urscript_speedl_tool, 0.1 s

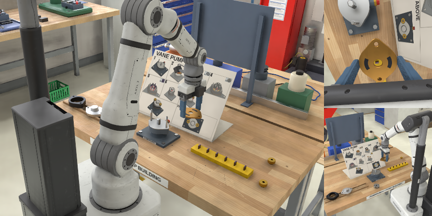R 135 671 1248, 1 100 0, 71 -1 71, 79. Base. Camera 1675, 2 47 88, 100 -3 0

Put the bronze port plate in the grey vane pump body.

speedl(in_tool([0.220, -0.086, 0.004, 0.02, 0.04, -0.24]), a=5)
rq_move(93)
set_base([0.000, 0.000, 0.00])
